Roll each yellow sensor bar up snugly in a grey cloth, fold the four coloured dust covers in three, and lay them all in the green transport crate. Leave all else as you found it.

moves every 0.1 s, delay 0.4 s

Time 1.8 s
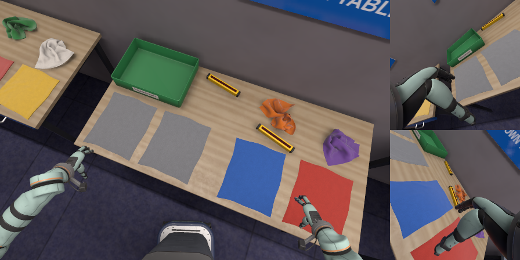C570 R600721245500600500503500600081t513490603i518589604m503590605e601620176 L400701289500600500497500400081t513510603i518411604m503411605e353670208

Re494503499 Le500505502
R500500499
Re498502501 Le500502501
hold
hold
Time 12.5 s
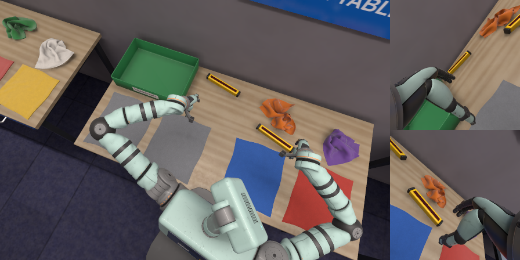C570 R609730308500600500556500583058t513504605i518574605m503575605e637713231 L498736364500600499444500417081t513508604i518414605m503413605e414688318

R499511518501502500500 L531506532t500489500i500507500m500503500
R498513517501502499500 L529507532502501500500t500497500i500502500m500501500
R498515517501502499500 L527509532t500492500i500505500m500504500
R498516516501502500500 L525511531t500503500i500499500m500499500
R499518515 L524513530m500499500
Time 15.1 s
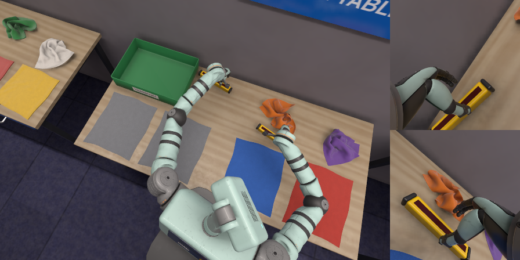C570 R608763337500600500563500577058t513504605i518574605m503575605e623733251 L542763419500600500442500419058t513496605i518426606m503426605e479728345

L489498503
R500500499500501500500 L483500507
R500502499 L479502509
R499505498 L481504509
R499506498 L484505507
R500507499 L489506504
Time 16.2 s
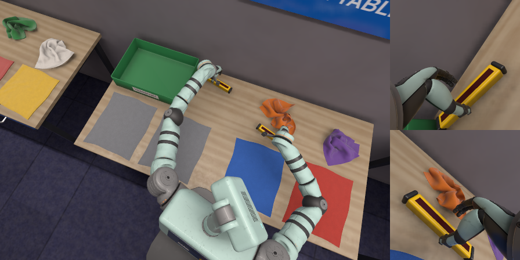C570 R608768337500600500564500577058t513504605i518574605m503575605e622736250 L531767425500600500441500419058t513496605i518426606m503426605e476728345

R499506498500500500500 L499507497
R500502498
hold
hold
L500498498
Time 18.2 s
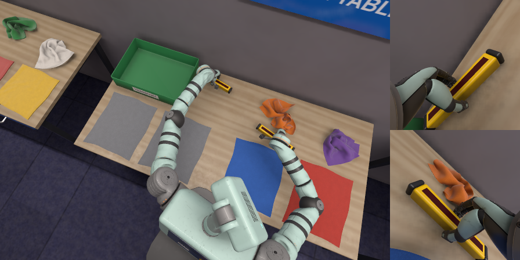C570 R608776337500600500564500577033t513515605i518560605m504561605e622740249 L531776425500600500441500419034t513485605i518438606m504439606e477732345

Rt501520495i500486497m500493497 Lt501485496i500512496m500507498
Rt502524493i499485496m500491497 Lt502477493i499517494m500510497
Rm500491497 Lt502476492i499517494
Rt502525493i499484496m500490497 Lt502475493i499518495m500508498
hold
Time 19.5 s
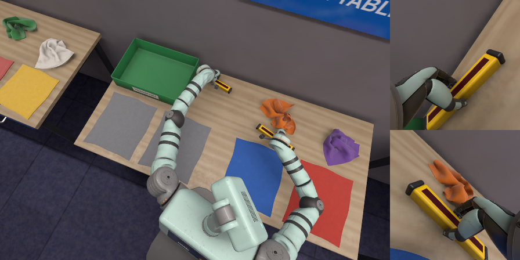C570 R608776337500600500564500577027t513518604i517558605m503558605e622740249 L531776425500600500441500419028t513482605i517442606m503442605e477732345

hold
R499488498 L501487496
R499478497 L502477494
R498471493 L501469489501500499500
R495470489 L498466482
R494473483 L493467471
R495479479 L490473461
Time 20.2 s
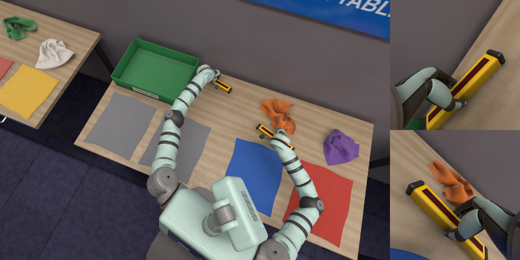C570 R608775337500600500564500577027t513518604i517558605m503558606e622739249 L531775425500600500441500419028t513482605i517442606m503442605e476732345

R496486476 L491482458e466498497
R498492476 L495491459
R501495476 L499496460
R503497476499499500500 L502498460
R504497476 L504498460
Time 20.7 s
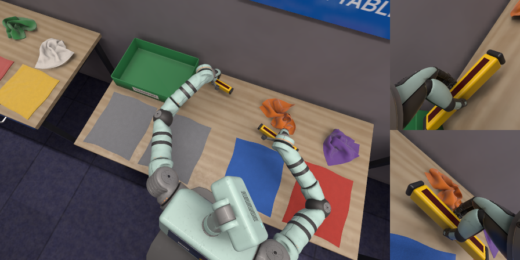C570 R606762331500600500564500577027t513518604i517558606m503559606e626734247 L529759414501600502442502419028t513482605i517442606m503442605e461730345

R505497475 L505498461
R507497474 L507498461
R508497474500499500500 L508498460
R510497474 L510498460
R512498474499499501500 L513498459499499500500
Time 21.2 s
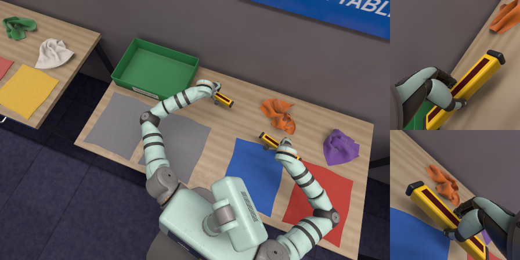C570 R606760317500600500563500578027t513518604i517558606m503559606e632732236 L529757390501600502442502419028t513482605i517442606m503442605e446730342

R514498473499498501500 L515498459
R515498473e507500469 L517498459
R517497472500499500500 L519498459
R519497472500498499500 L520499459499500500500
R520498472 L522499459
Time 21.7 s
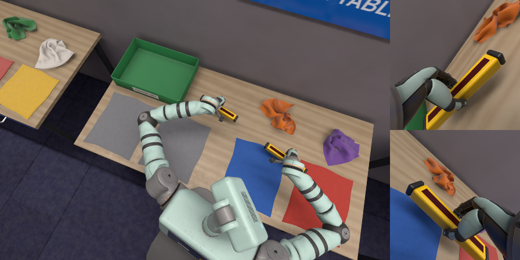C570 R612759303500600500562500579027t513519604i517558606m503559606e638730220 L534757369501600501443502418028t513482605i517442606m503442605e447729343

R521498471499498500500 L524499458499499500500
R524498470499498500500 L527499458
R524498471500498500500 L528499459
R520498476500498500500 L523498466500500500500
R514497482 L517498476
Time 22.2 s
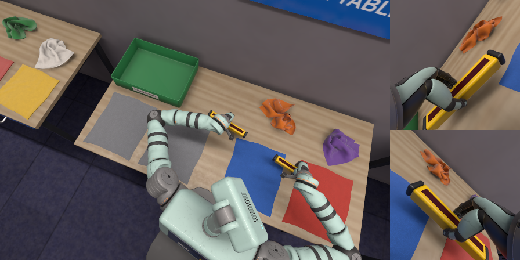C570 R622759288500600500559500581027t513519604i517558606m503559606e640726199 L545758346501600501443501418028t513482605i517442606m503442605e462730345

R507497491 L508498488
L501498496
hold
hold
hold
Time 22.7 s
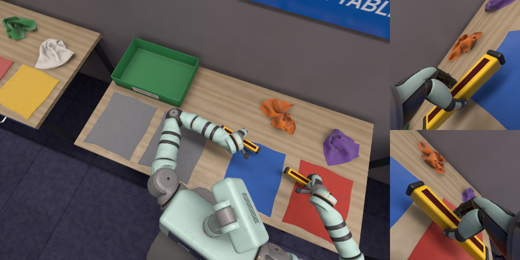C570 R633759275500600500556500583027t513519604i517558606m503559606e638718183 L558759329500600501444501417028t513482605i517442606m503442605e480728345

hold
R498498498t501524493i500484495m501490496 L498498500
L498499501
R498497499
hold
hold
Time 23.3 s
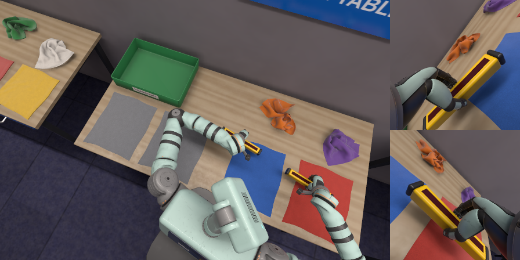C570 R633759275500600500556500583027t513519604i517558606m503559606e638718183 L558759328500600501443501418028t513482605i517442606m503442605e480728345

hold
B500501500
B498506501
R498497500 B495513503
B493519504
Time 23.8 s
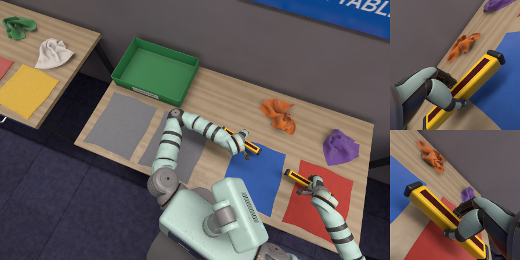C570 R633759275500600500556500583027t512518604i518558605m504558605e638718183 L558759329500600500443501418028t513482605i517442606m503442605e479728345

B491526506
B489532507
B487538508
B485543509
B483548510
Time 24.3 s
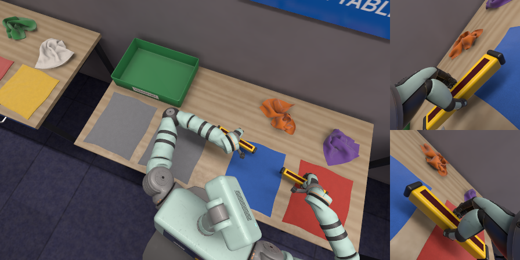C570 R624759279500600500555500583027t512518604i518558605m504558605e630718187 L548759332500600501445501417028t513482605i517442606m503442605e469728347

B481552512
Rt503524493 B480556513
B479560513
B478562513
B477564514
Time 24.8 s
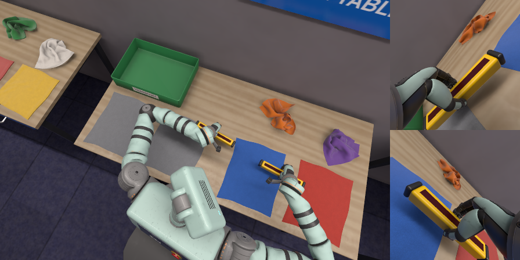C570 R596759290500600500552500585027t512518604i518558605m504558605e606718198 L519759340500600500448501415028t513482605i517442606m503442605e439728352

L498497499 B476566514
B476567514
B476567515
B476566515
B476565514
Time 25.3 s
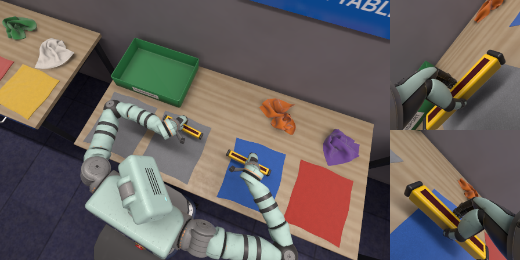C570 R561759302500600500548500588027t513518604i518558605m504558605e578718209 L481759349500600500452501412028t513482605i517442606m503442605e405728357

B477563514
B479561513
B480558512
B481553512
B482549511
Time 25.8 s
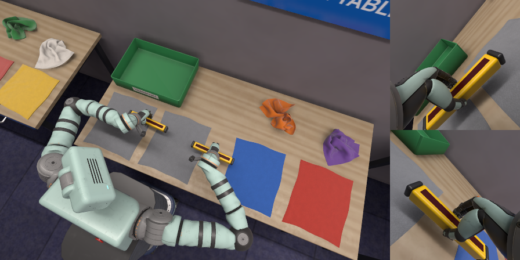C570 R514759315500600500543500590027t513518604i518558605m504558605e533718225 L431759357500600500457501410028t513482605i517442606m503442605e351728360

B484545510
B486539508
B488533507
B491527506
B493521505
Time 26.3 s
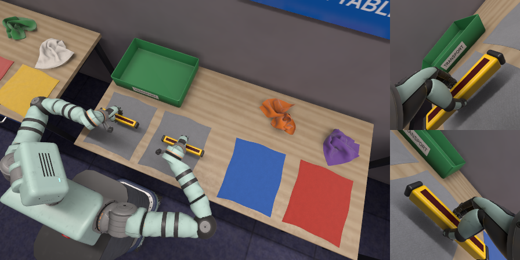C570 R482759323500600500539500592027t513518604i518558605m504558605e508718233 L398759361500600500461501408028t513482605i517442606m503442605e321728361

B495515503
B497508501
hold
hold
hold
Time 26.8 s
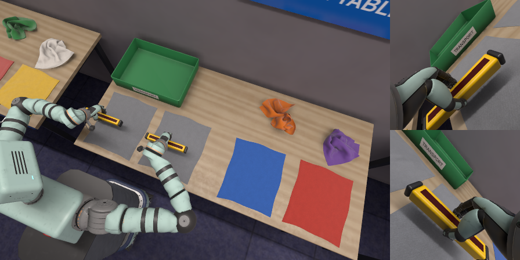C570 R464759326500600500537500593027t513518604i518558605m504558605e490718237 L378759363501600500463501407028t513482605i517442606m503442605e300728361

Rt503525493
hold
hold
hold
hold
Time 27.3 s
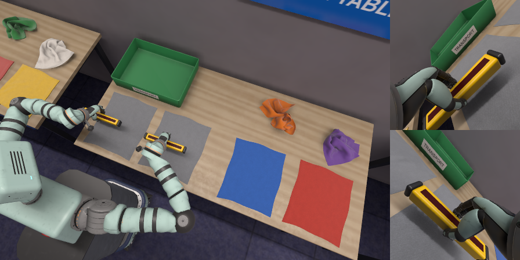C570 R463759326500600500537500593027t513518604i518558605m504558605e488718238 L378759363500600501463501407028t513482605i517442606m503442605e297728361

R499498499 L499498499
R499499499e499503502 L499499499e499501498
Re499502502 Le499500495
Re498501501 Le498499492
Re497501501 L498499499e497498491
Re496500501 Le496496489
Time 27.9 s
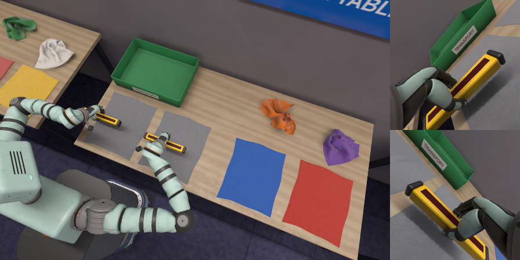C570 R463759326500600500537500593027t513518605i518558605m504558605e488718238 L378759363500600501463501407028t513482605i517442606m503442605e297728361

Re495499500 Le496494488
Re494498500 Le496492487
Re494497499 Le496492488
Re494496499 Le497491488
Re493496499 L499498499e497490489
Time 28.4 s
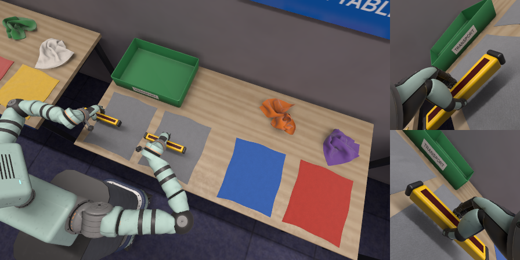C570 R463759326500600500537500593027t513518605i518558605m504558605e486717237 L378759363500600501463501407028t513482605i517442606m503442605e296725356

Re494496500 Le498490491
R498497499e495497500 L498498499e498492492
Re496497500 L498497500e499494494
R499496500 Le499495496
L499497499
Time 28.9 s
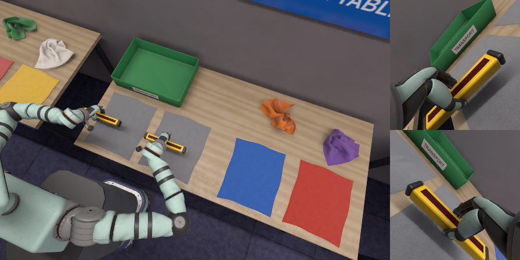C570 R463759326500600500537500593027t513518605i518558605m504558605e483714235 L378759362500600501463501407028t513482605i517442606m503442605e294720350

hold
hold
hold
hold
R501497496 L505498494
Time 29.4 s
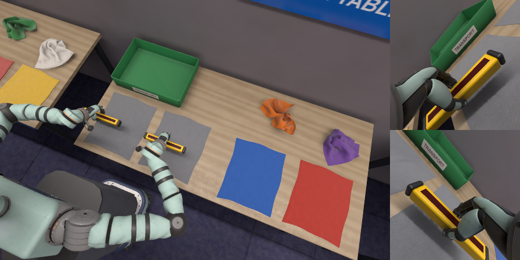C570 R463759326500600500537500593027t513518605i518558605m504558605e482713235 L378759363500600501463501407028t513482605i517442606m503442605e294718348

R504498492 L511499489
R508501489500501500500 L517501484500501500500
R509504488 L521504482
R509507489 L521507483
R507510490 L518510484
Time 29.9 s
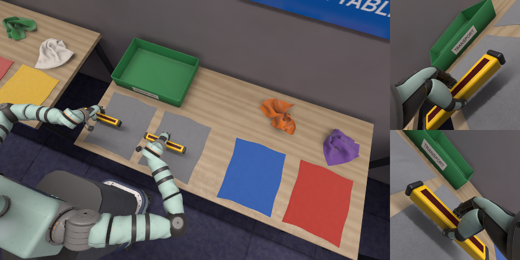C570 R463759325500600500537500593027t513518605i518558605m504558605e482712233 L379759361500600500463500407028t513482605i517442606m503442605e296719348

R505511491 L513512487
R504512492501501500500 L510513489500501499500
R502515494 L507515491
R500517496 L504516493t501475492i499518494m501507498
R500515497 L502515496500500500500
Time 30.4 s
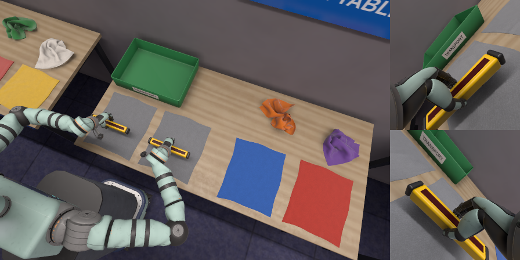C570 R468764320500600500538500593027t513518605i518558605m504558605e482711227 L390764352500600500462500407028t513482605i517442606m503442605e308724345

R500511498 L500512498
R499506498 L499505498
L499500499
R498497499500500499500
hold
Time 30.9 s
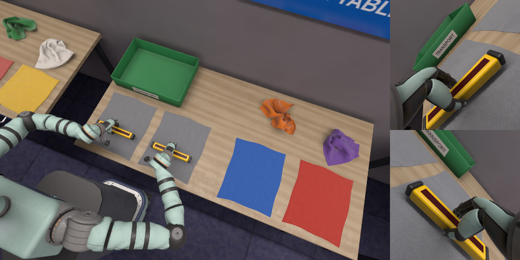C570 R470774318500600501538500592027t513518605i518558605m504558605e480716225 L394774349500600500462500408028t512482605i517442606m504442605e310728342

hold
hold
Rt502525492i499484494m501491497
hold
hold
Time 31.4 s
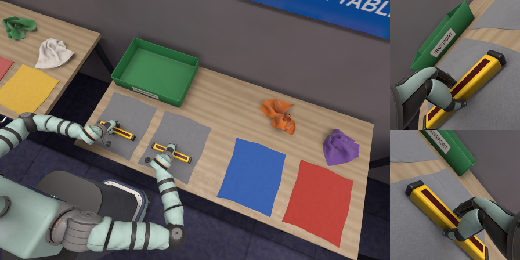C570 R470775317500600500538500592027t513518605i518558605m504558605e480717225 L394775349500600500462500408028t512482605i517442606m504441605e310729342

Lt504475493
hold
R498497500
hold
hold
R499497500
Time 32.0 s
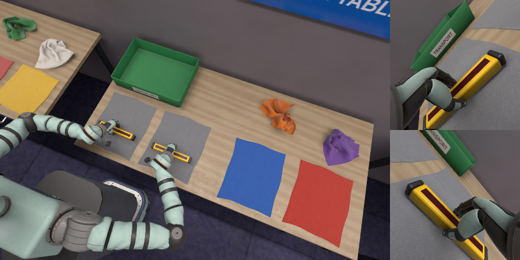C570 R470775317500600500538500592027t513518605i518557605m504558605e480717225 L394775349500600500462500408028t512482605i517442606m504442605e310729342

hold
hold
R499499499 L498499499e501496501
R500500499499500500500 L498500499
hold
L499498499499500500500
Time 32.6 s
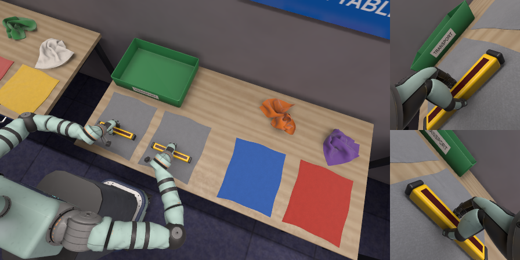C570 R470775318500600500538500592027t513518605i518557605m504558605e480717225 L394775349500600500462500408028t513482605i517442606m504442605e310729342

hold
hold
R499498499t501519495i499488497m500493498 L499499499t501481495i500514496m500505499
Rt500507499i500496499m500498499 Lt500493499i500505499m500502500
Rt500499500i500501500m500501500 Lt500501500i500499500m500499500
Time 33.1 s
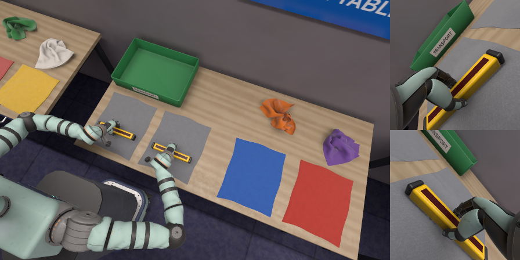C570 R470776318500600499538500592027t513518605i518557605m504558605e480717225 L394776349500600500462500408028t513482605i517442606m504442605e310728342

Rt500499500i500501500m500501500 Lt500501500i500499500m500499500
Rt500498500i500502500m500502500 Lt500502500i500498500m500498500
Rt500498500i500502500m500502500 Lt500502500i500498500m500497500
Rt500495500i500506500m500506500 Lt500505500i500494500m500494500
Rt500496499i500505500 L499498500i500494499
Rt500498500m499504500 Lt500502499i501496499
Rt500501500
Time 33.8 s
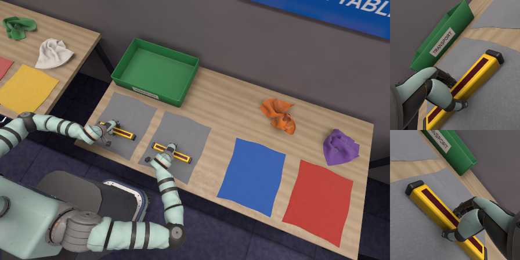C570 R470776318500600500538500592033t513515605i518560605m504560605e480717225 L394776349500600500462500408033t513485605i517440606m504440606e310728342

hold
Lt500499500
hold
hold
R498487499t499501500i500499500m500499500 L499487500t500497500i500501500m500502499
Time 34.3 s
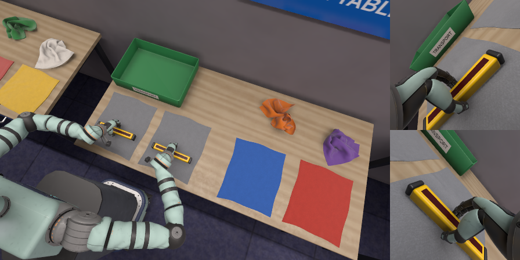C570 R470776318500600499538500592040t513513605i518565605m504566606e480717225 L394776349500600500462500408041t513488604i518434605m504434606e310728342

R498476499501500500500 L499476500t500493500i500504500m500503499
R495473499 L496473499501500500500t500499500i500501500m500501499
R489475499 L491475497
R474480499 L480481495m500499500
R459487498 L469487494
R452493498 L467493494
R452496500 L471498493e476497502
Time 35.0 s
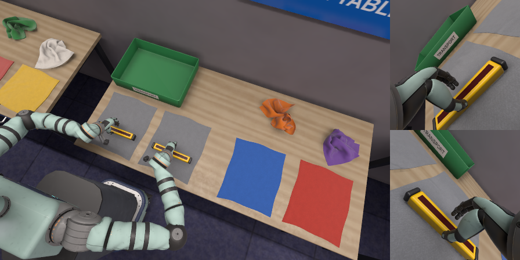C570 R469767317500600500538500592039t512514605i518564605m504565606e482711225 L393767349500600500461500408035t513484604i518436605m504436605e309724344

R454498502 L475500493
R456500503 L478501494
R455501504 L480501494
R454501504 L480502494
R456502503 L481502494
